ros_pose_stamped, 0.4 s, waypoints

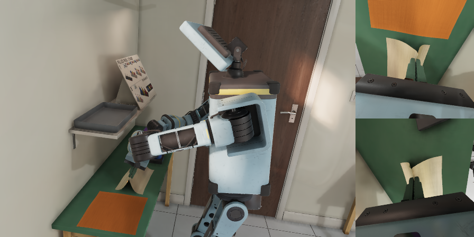R 431 -227 85, 30 2 -95, -95 5 -30, 2. L 440 -38 84, 28 -8 -96, 96 -3 29, 2. Base. Camera 128 1070 804, 9 -94 -33, -99 -12 9
right_pose: {position: {x: 0.4308, y: -0.2266, z: 0.0853}, orientation: {x: -0.681, y: 0.717, z: -0.098, w: 0.115}}
right_gripper: {position: 0.0017}
left_pose: {position: {x: 0.4398, y: -0.0384, z: 0.0842}, orientation: {x: 0.713, y: 0.686, z: 0.077, w: 0.127}}
left_gripper: {position: 0.0017}
base: {forward: 0.0000, left: 0.0000, turn_left: 0.000}

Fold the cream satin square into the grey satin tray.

right_pose: {position: {x: 0.4175, y: -0.2231, z: 0.1305}, orientation: {x: -0.674, y: 0.708, z: -0.145, w: 0.152}}
right_gripper: {position: 0.0000}
left_pose: {position: {x: 0.4253, y: -0.0356, z: 0.1295}, orientation: {x: 0.703, y: 0.681, z: 0.127, w: 0.164}}
left_gripper: {position: 0.0012}
base: {forward: 0.0000, left: -0.0002, turn_left: 0.000}
